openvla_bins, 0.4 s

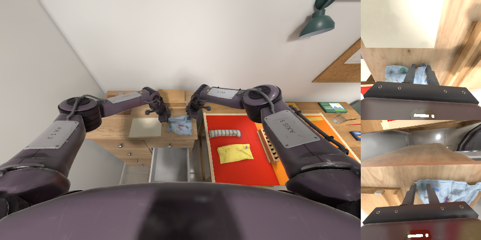R 59 -28 855, -23 41 88, 1 91 -42, 30. L -83 -3 839, 23 41 88, -1 -91 42, 27. Base. Head 0 56. Camera 1618, 0 -56 -83

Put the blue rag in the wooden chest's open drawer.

129 125 124 128 128 128 70 127 125 124 128 128 128 69 128 128 128 128 128
